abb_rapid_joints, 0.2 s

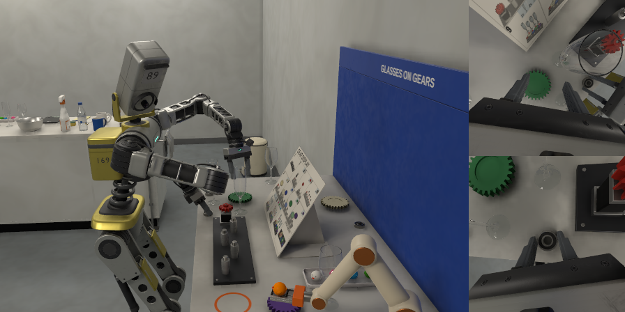R joints 74 3 -111 122 -144 91 110, 291 52 19, 48 13 -87, 27 -96 0, 40. L joints 104 47 -108 113 -85 65 4, 433 136 142, 13 -23 -97, -87 -50 0, 67. Torso joints 413. Base. Camera 383 -1530 769, 1 95 -31, 100 -2 -2
T_ROB_R: MoveAbsJ [73.7,3.2,-111.4,121.8,-144.0,91.0,110.2], vmax, fine, tool0;
T_ROB_R: g_MoveTo 40.5;
T_ROB_L: MoveAbsJ [103.9,47.1,-107.6,112.5,-84.9,64.7,3.6], vmax, fine, tool0;
T_ROB_L: g_MoveTo 66.5;
Set_torso [412.9];
Set_base [0.0,0.0,0.0];

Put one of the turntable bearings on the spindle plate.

T_ROB_R: g_MoveTo 29.0;
Set_base [0.2,0.0,0.0];
